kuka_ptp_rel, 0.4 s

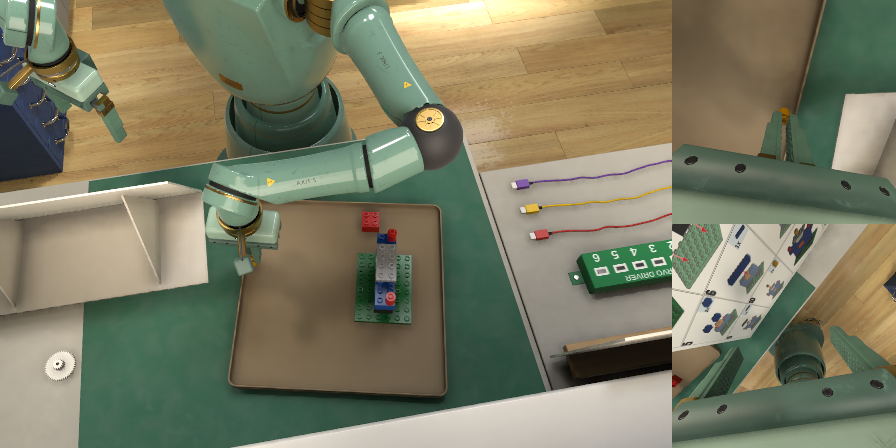R joints 133 13 -100 94 -95 103 -134, 476 -5 217, 0 0 -100, 0 -100 0, 110. L joints 105 61 -98 114 116 -98 108, 486 290 42, 1 -1 -100, 43 -90 2, 8. Torso joints 199. Base. Camera 790 671 978, -40 -27 -88, -52 86 -2

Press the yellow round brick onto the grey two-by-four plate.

R: PTP_REL {A1 -0.03, A2 -0.09, A3 -0.03, A4 -0.12, A5 -0.01, A6 0.01, A7 -0.04}
L: PTP_REL {A1 6.11, A2 7.84, A3 1.45, A4 1.02, A5 9.03, A6 -8.38, A7 -2.87}
L: GRIP(0.0)
